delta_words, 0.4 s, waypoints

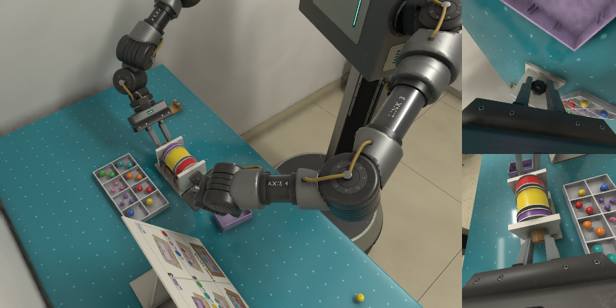R -186 863 739, 44 71 -56, -79 0 -62, 22. L -85 866 611, -23 71 66, -75 29 -59, 28. Base. Camera 1692, 0 77 64, 100 0 0

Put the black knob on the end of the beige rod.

R right 2 up 2 near 2 tipaway 0 close 21 L left 5 up 1 away 6 tipnear 4 tipleft 6 close 28 B500500500
